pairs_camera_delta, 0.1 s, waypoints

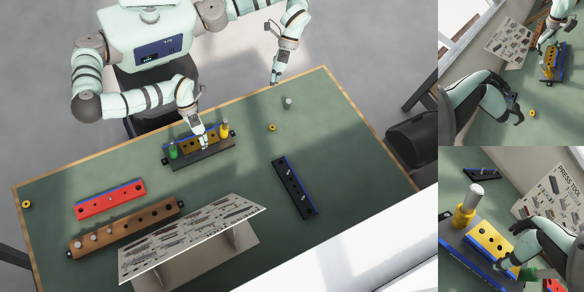R -69 -33 1289, -2 43 90, 44 81 -38, 70, tips 13 -2 105, 20 80 106, 5 81 105. L 177 -223 1226, -13 45 88, 19 -86 47, 19, tips 13 -17 90, 14 -61 91, 5 -37 63. Base. Camera 1229, 4 -45 -89

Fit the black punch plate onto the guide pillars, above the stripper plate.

R: position x=+1 y=-3 z=-6 grip=-1 thumb thumb_x=+0 thumb_y=+0 thumb_z=+0 index index_x=+0 index_y=+1 index_z=+0 middle middle_x=+0 middle_y=+0 middle_z=+0 | L: position x=+0 y=+0 z=+0 rotation rx=-0.1 ry=+0.3 rz=+0.5 grip=+1 thumb thumb_x=+0 thumb_y=+0 thumb_z=+0 index index_x=+0 index_y=-1 index_z=+0 middle middle_x=+0 middle_y=+0 middle_z=+0 | base forward=-1 left=+1 turn_left=+0.0
